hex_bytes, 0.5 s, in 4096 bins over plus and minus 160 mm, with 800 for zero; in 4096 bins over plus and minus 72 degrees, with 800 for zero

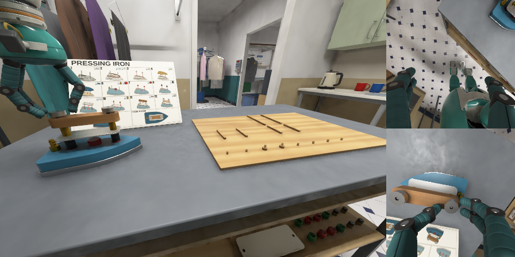R -307 69 284, -4 100 2, -81 -2 -58, 35, tips 0 -26 146, 12 26 147, -12 25 147. L -277 -96 -71, 0 100 0, 62 0 78, 126, tips 0 75 145, 12 -74 147, -12 -74 147. Base. Head -52 23. Camera 211, 0 39 92, 100 0 0

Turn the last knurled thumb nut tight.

7FA7FD820800800800CE780083F8018007B08018007B6801800800800800800800000800800800800800800800800800800800800800800
